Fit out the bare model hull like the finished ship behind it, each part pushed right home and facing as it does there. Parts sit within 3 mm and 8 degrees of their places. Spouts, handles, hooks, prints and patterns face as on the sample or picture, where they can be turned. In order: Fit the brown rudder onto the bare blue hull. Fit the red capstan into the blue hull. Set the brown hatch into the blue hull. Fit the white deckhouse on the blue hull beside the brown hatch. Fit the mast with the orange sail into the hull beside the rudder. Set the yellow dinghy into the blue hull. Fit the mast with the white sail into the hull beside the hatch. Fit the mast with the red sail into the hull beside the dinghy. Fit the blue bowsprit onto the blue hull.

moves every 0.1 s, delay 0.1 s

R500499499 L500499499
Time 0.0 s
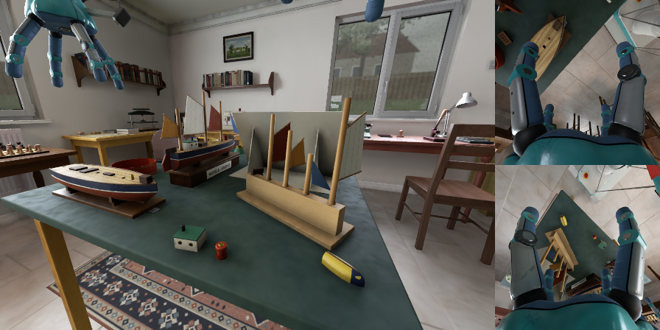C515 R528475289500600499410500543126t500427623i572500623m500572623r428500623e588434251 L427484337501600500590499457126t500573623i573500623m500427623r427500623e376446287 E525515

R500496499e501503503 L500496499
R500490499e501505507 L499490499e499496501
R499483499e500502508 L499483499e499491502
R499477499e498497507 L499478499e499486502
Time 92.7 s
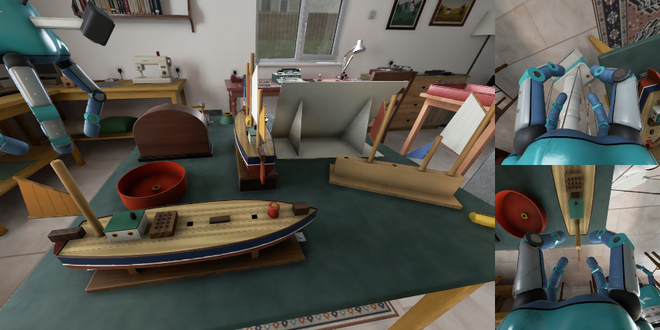C532 R449521299499600498433498426050t500468623i532500623m500531623r468500623e521468313 L403548245500600500446500584054t500533623i533500623m500466623r467500623e367474185 E472532

R547510507501513499500 L496499494
R547511507500512499500
R548511507500512499500
R546511507500511499500e544503514
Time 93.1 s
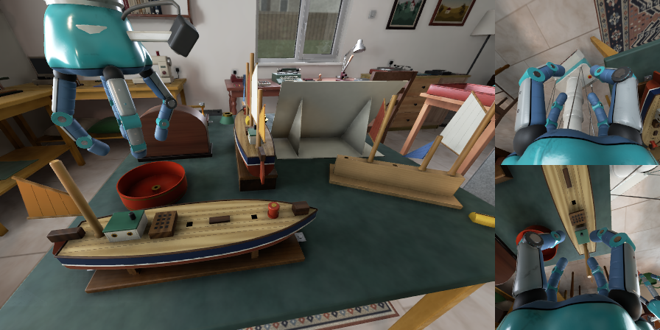C532 R469525302500600499420499441052t500467623i532500623m500532623r467500623e539471323 L401548242500600500446500584054t500533623i533500623m500466623r467500623e367472181 E472532

R541510505500510499500
R535508504500508500500
R525505503500506500500
R515502502500504499500
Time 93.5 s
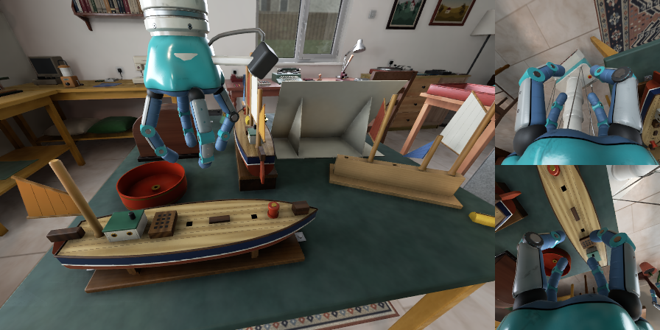C532 R488530305500600499411499454052t500467623i532500623m500532623r467500623e556473328 L401547242500600500446500584054t500533623i533500623m500466623r467500623e367472181 E472532

R507500501
hold
R500499499
hold
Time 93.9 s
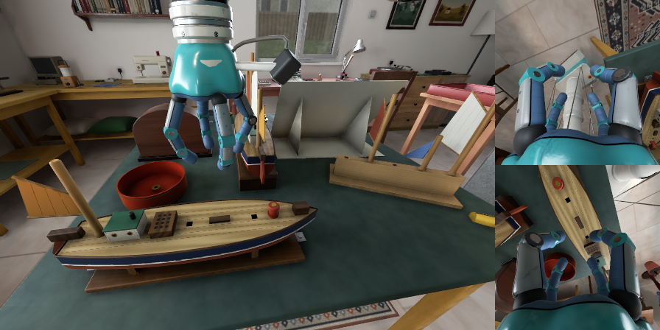C532 R492531305500600499410500457052t500467623i532500623m500532623r467500623e560473328 L401547242500600500446500584054t500533623i533500623m500466623r467500623e367472181 E472532

hold
hold
B496500496
B484500484
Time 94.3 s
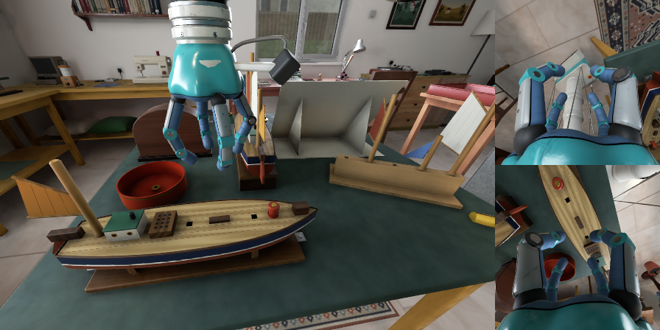C532 R492531305501600499410500457052t500467623i532500623m500532623r467500623e560473328 L401547242500600500446500584054t500533623i533500623m500466623r467500623e367472181 E472532

B469501468
R504497495501500501500 L503497496 B458501455
L502498498 B453500450
R500499500 B457499449
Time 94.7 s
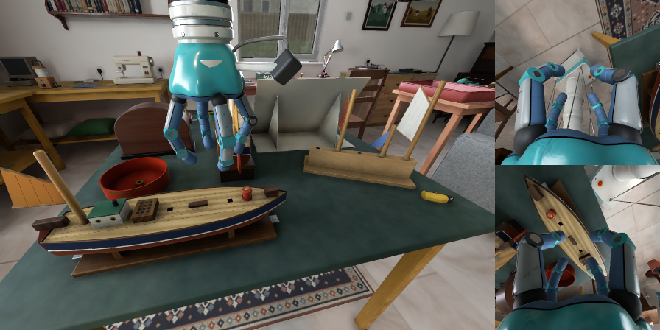C532 R492531305500600500410500457052t500467623i532500623m500532623r467500623e557473332 L401547242500600500446500584054t500533623i533500623m500466623r467500623e366472182 E472532

B467498453
B483497466
B497497476
B505498485
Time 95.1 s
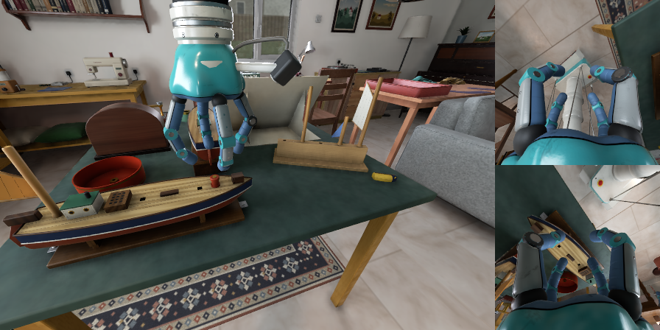C532 R492531305500600500410500457052t500467623i532500623m500532623r467500623e559473330 L401547242500600500446499584054t500533623i533500623m500466623r467500623e366472181 E472532

R498500501 L499499500 B506498492
B505497499
B514497499
B529497493
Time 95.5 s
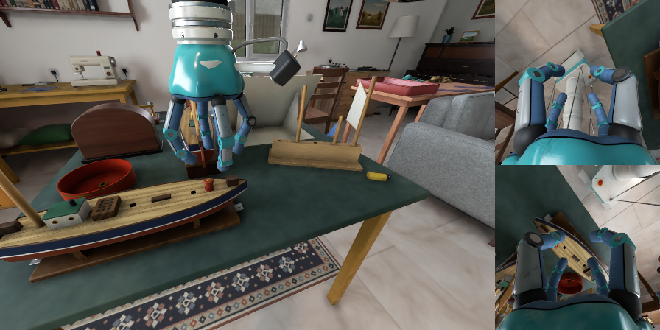C532 R492531305500600500410500457052t500467623i532500623m500532623r467500623e560473329 L401547242500600500446500584054t500533623i533500623m500466623r467500623e367472180 E472532

B541498496
B545499496
B543499494
B533498499
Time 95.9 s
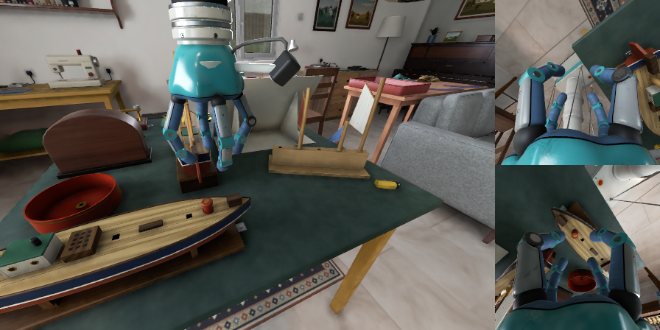C532 R492531305500600499410500457052t500467623i532500623m500532623r467500623e561473326 L401548242500600500446500584054t500533623i533500623m500466623r467500623e369471177 E472532

B517498506
hold
hold
hold
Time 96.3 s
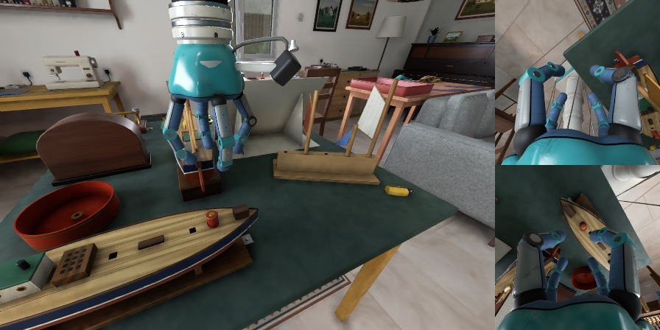C532 R492531305500600500410500457052t500467623i532500623m500532623r467500623e560473329 L401547242500600500446500584054t500533623i533500623m500466623r467500623e367472181 E472532

hold
hold
hold
hold
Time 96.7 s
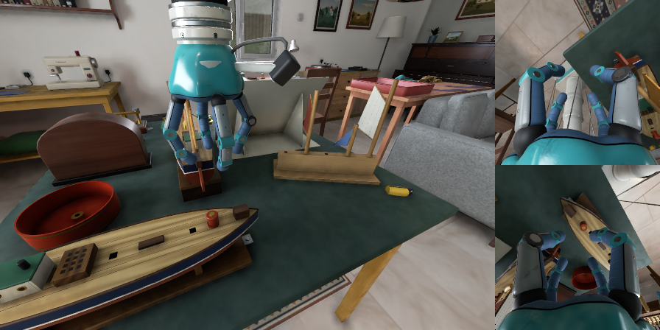C532 R492531305500600500410500457052t500467623i532500623m500532623r467500623e560473328 L401547242500600500446500584054t500533623i533500623m500466623r467500623e367472181 E472532

hold
hold
R508501502500503500500 B500500500
R518503505500506500500
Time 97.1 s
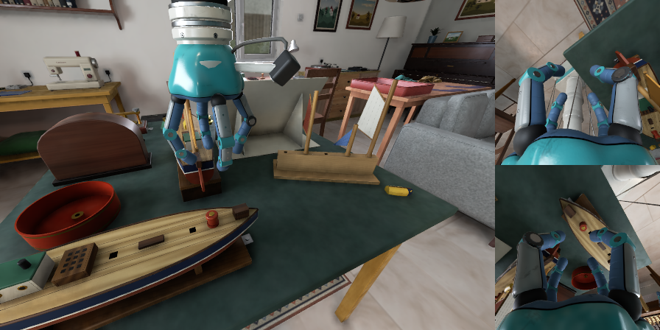C532 R492531305500600500410500457052t500467623i532500623m500532623r467500623e560473328 L401547242500600500446500584054t500533623i533500623m500466623r467500623e367472181 E472532

R530507510500510500500
R539510514500513500500
R545511516500516500500
R548511516500517500500
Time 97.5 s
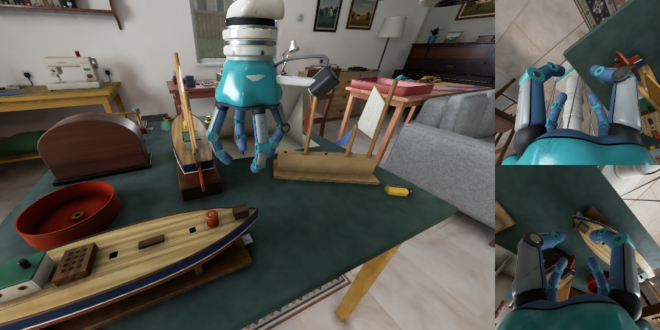C532 R506535311500600500404500473052t500467623i532500623m500532623r467500623e573474329 L401547242500600500446500584054t500533623i533500623m500466623r467500623e367472181 E472532

R548512516500517500500
R548512517500517500500
R548512517500516500500
R548512516500516500500
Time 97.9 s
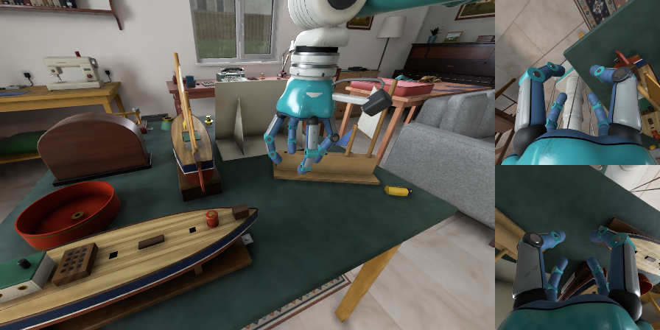C532 R527541318500600500400500499052t500467623i532500623m500532623r467500623e596474324 L401547242500600500446500584054t500533623i533500623m500466623r467500623e367472181 E472532

R548512516500517500500e540489478
R548512517500517499500e535486478
R548512517500517499500
R548512517500517500500
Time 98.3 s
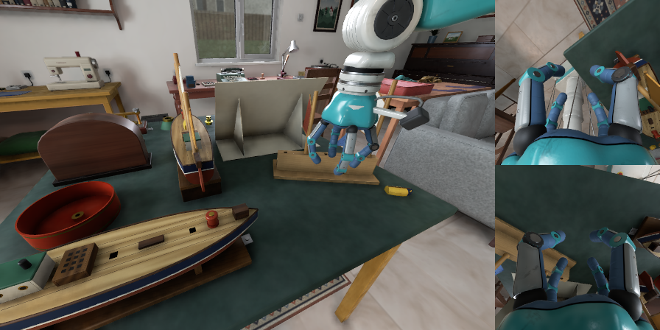C532 R546546325500600500402500522052t500467623i532500623m500532623r467500623e614470314 L401547242500600500446500584054t500533623i533500623m500466623r467500623e367472181 E472532

R548512516500516500500
R548512517500516500500
R548512517500517500500
R548511517501517500500
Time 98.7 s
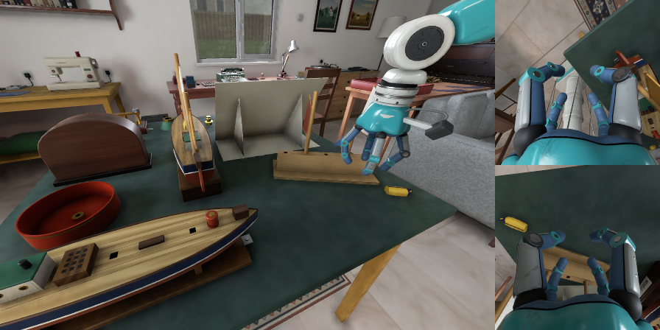C532 R570553333500600499413500549052t500467623i532500623m500532623r467500623e625465304 L401548242500600500446500584054t500533623i533500623m500466623r467500623e367472181 E472532

R548511517501517500500
R548512517500517500500
R547513516500517500500
R545513516500516500500
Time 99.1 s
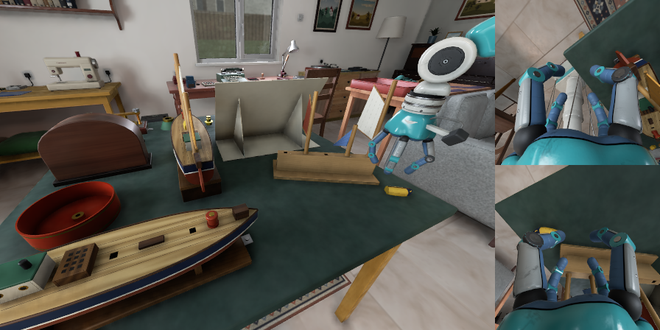C532 R592559341500600500429500570052t500467623i532500623m500532623r467500623e630462298 L401548242500600500446500584054t500533623i533500623m500466623r467500623e367472181 E472532

R537515513500513500500
R527518509500509500500
R515517505500505500500
R506513502
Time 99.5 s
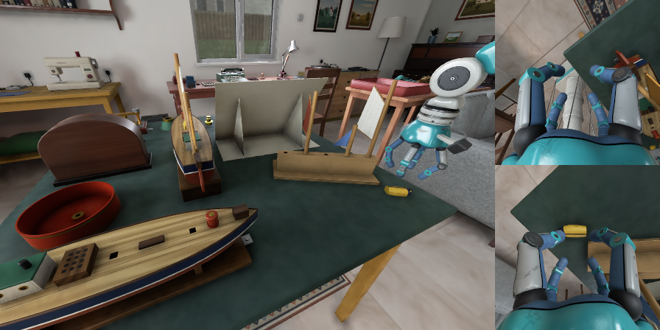C532 R606566346500600500442500582052t500467623i532500623m500532623r467500623e631464297 L401548242500600500446500584054t500533623i533500623m500466623r467500623e367472181 E472532

R502507500
hold
hold
hold
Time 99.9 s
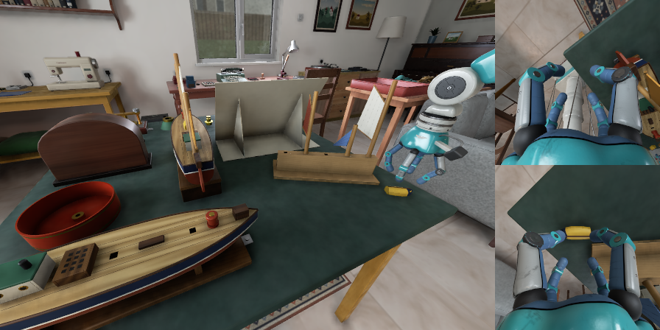C532 R607569346500600500443500582052t500467623i532500623m500532623r467500623e631467298 L401548242500600500446500584054t500533623i533500623m500466623r467500623e367472181 E472532

R503505498
R506513496501500499500
R507519496
R504521498e495511506
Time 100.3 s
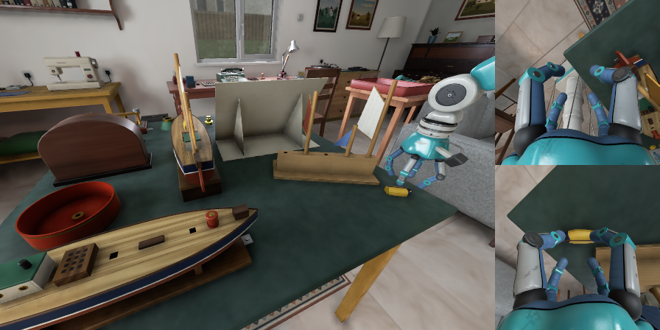C532 R609573345501600501443500582052t500467623i532500623m500532623r467500623e631468298 L401548242500600500446500584054t500533623i533500623m500466623r467500623e367472181 E472532

R502519499
R500514500
R501507499
hold
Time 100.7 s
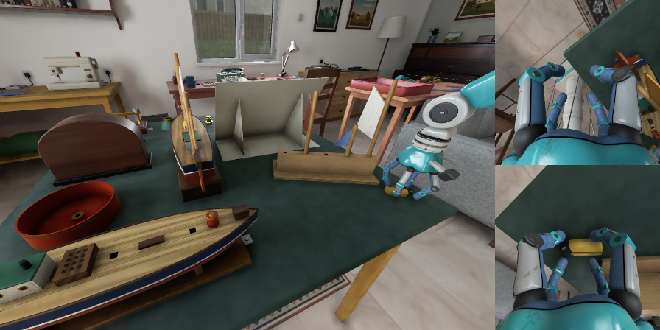C532 R610581345501600500442500582052t500467623i532500623m500532623r467500623e629473300 L401548242500600500446500584054t500533623i533500623m500466623r467500623e367472181 E472532

hold
R499499500t500503500i496500500m500496500r504500500
R498499500t500511500i489500500m500488500r512500500
R497499500t500511500i489500500
R497499500t500511500i488500500m500488500r512500500
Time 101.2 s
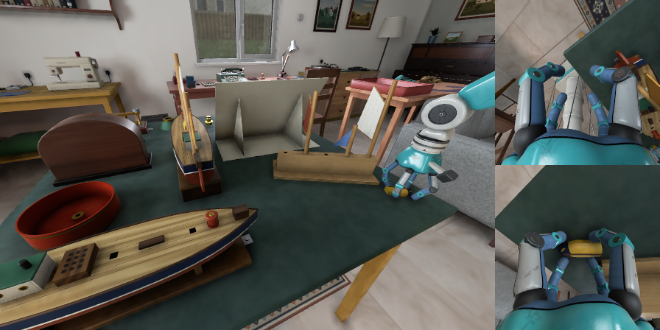C532 R609582345501600501443500582044t500471623i529500623m500529623r471500623e629473301 L401548242500600500446500584054t500533623i533500623m500466623r467500623e367472181 E472532

R497500501t500502499i495500498m500495498r505500498
R497500501t500512493i478500488m500477487r520500488
R498500500t500524484i463500473m500463472r534500474
Rt500528480i459500466m500459466r537500469
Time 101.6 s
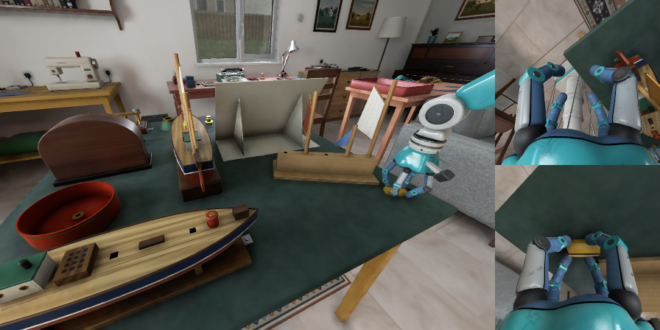C532 R608582345501600501443500582032t500478623i524500623m500523624r479500623e628474301 L401548242500600500446500584054t500533623i533500623m500466623r467500623e367472181 E472532

Rr535500472
Rt500523484i460500467r536500469
hold
Rr536500470
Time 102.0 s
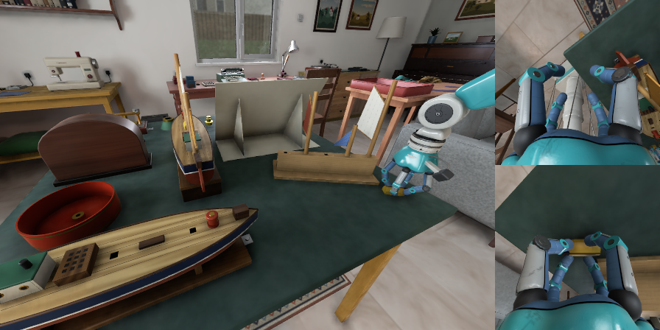C532 R608581346501600501443500582026t500483619i523500622m500522622r481500621e628474301 L401548242500600500446500584054t500533623i533500623m500466623r467500623e367472182 E472532

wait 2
R500493499
R500484499
R501471500t500518489i465500475m500465474r531500477
R498463498500498500500t500514492i469500480m500469479r526500482
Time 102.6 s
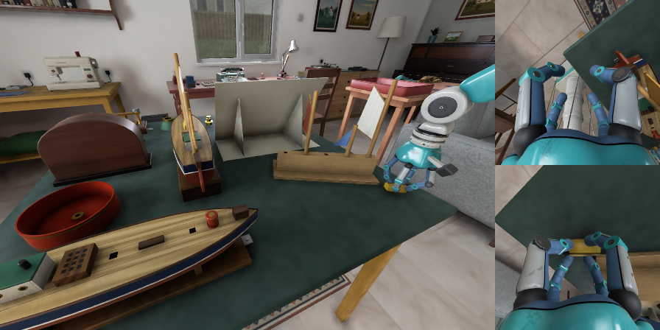C532 R608577345501600501443500582026t500483619i523500622m500522623r481500621e629471300 L401548242500600500446500584054t500533623i533500623m500466623r467500623e367472181 E472532

R486461494500496500500
R473465489500495500500
R463473486500494500500t500517489i466500476m500466475r530500478
R457481483500494500500t500520487i463500472m500463471r533500474
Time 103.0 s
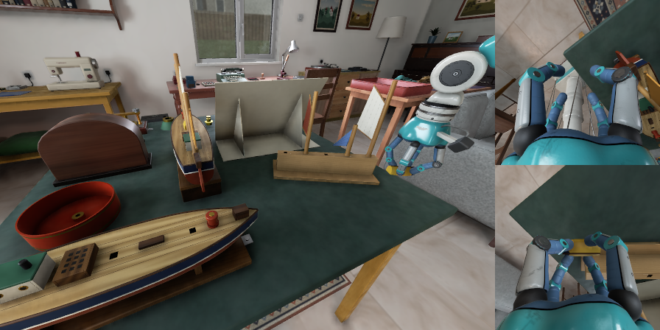C532 R599561342501600501438500578026t500483619i523500622m500522623r481500621e631462296 L401548242500600500446500584054t500533623i533500623m500466623r467500623e367472181 E472532

R454485483500495501500t500522485i460500467m500460466r536500470
R454487482499495501500t500520487i462500471m500462470r534500473
R454487482500495500500t500515491i468500479m500468478r528500481
R454487482500495500500t500514492i469500480m500469479r526500482
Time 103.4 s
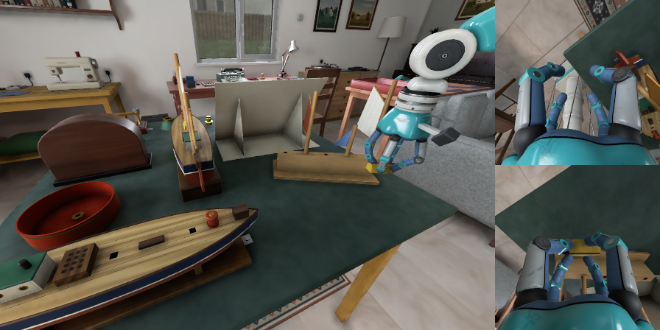C532 R579555335500600501431500573026t500483619i523500622m500522623r481500621e629462299 L401548242500600500446500584054t500533623i533500623m500466623r467500623e367472181 E472532

R454487483500495500500
R453488483500495500500e481512521
R453489482500495501500e478512522
R453490482500495501500e472515524
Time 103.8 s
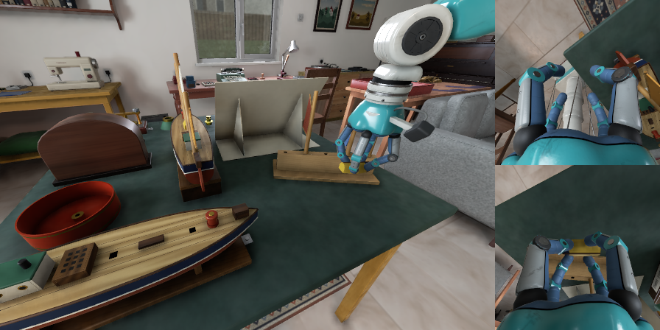C532 R558550327500600501426499567026t500483619i523500622m500522623r481500621e623466306 L401547242500600500446500584054t500533623i533500623m500466623r467500623e367471181 E472532

R453492482500495500500e469516525
R453494482500495500500e463517525
R453495481500495500500e461518523
R453495481499495501500e457517520
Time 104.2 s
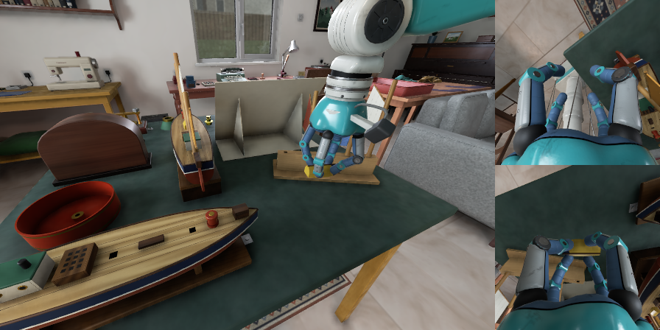C532 R537547320500600501421499561026t500483619i523500622m500522623r481500621e609473317 L401547242500600500446500584054t500533623i533500623m500466623r467500623e367472181 E472532

R453496482500495501500e454515518
R453498482500495500500e451513516
R452500482500495500500
R452500482500495501500
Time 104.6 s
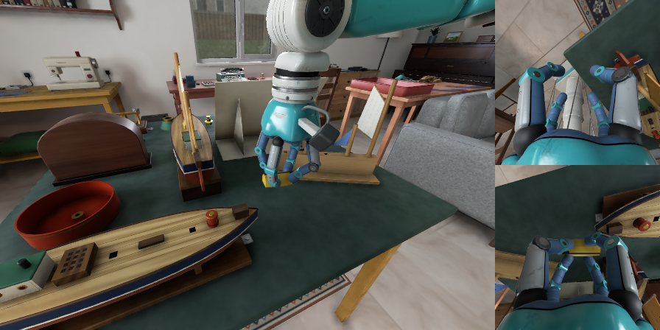C532 R516546312500600501416499555026t500483619i523500622m500522623r481500621e589480326 L401547242500600500446500584054t500533623i533500623m500466623r467500623e367472181 E472532

R453501481500495501500
R453502481500494500500
R453503482500495500500
R453503482500495501500
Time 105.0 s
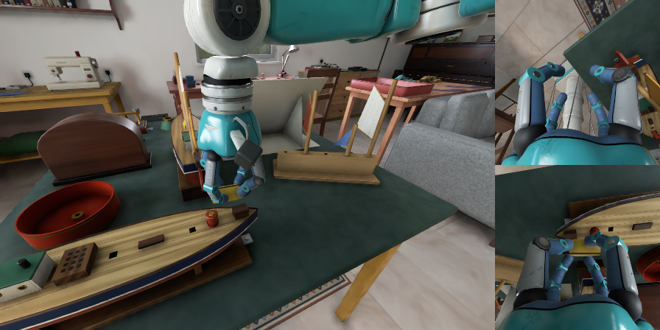C532 R494547304500600501412499547026t500483619i523500622m500522623r481500621e565485328 L401547242500600500446500584054t500533623i533500623m500466623r467500623e367472181 E472532

R453503482501495501500
R455504482501495500500
R461508484500495500500
R470513488500496501500
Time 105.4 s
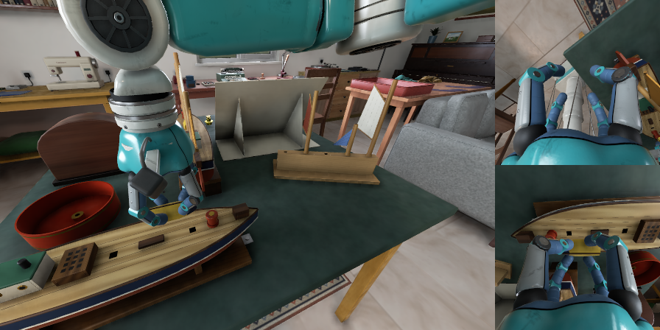C532 R474550296499600501409499541026t500483619i523500622m500522623r481500621e544488323 L401547242500600500446500584054t500533623i533500623m500466623r467500623e367472181 E472532

R483514493
R494512497
R499506499
R501501499
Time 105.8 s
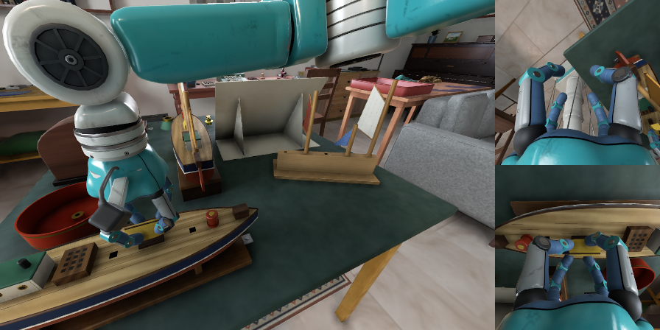C532 R467556294499600501408498539026t500483619i523500622m500522623r481500621e535492318 L401547242500600500446500584054t500533623i533500623m500466623r467500623e367472181 E472532

R501499499
hold
hold
R500501499
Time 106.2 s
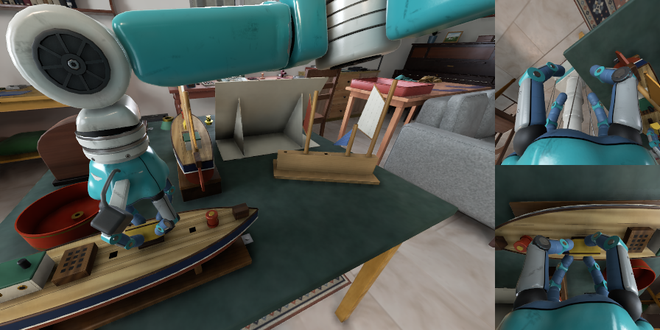C532 R467556294498600501408498538026t500483619i523500622m500522623r481500621e535492318 L401547242500600500446500584054t500533623i533500623m500466623r467500623e367472181 E472532

R501503499500499500500
R501504499e500500500
R500505499500499501500
R500504500
